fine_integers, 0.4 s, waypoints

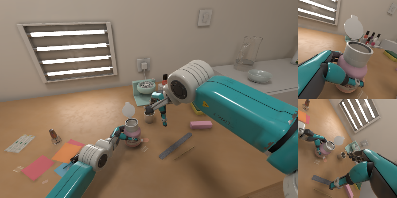R 403 171 203, 5 7 -100, 59 81 8, 63, tips 10 -8 81, 14 69 82, 3 70 83, -8 70 80, -19 69 68. L 420 279 57, 76 -53 -38, -57 -82 0, 56, tips 10 3 82, 13 -63 83, 2 -63 83, -8 -63 80, -18 -59 72. Camera 130 46 449, 73 41 -55, 49 -87 0
40291,17097,20349,9640,29623,1233,6340,983,-764,8132,1393,6943,8211,260,6985,8272,-828,7007,8028,-1857,6865,6761,41988,27895,5696,22536,-7147,15143,5642,956,314,8237,1322,-6306,8280,211,-6330,8290,-831,-6324,8045,-1807,-5934,7155

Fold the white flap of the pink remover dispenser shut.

40288,17120,20345,9641,29624,1232,6340,982,-761,8133,1394,6941,8211,259,6984,8273,-830,7005,8029,-1858,6864,6762,37719,22186,5631,20333,-9889,13765,4125,1011,-1868,8355,1392,-4931,8270,244,-5607,8279,-838,-5833,8110,-1793,-5894,7166
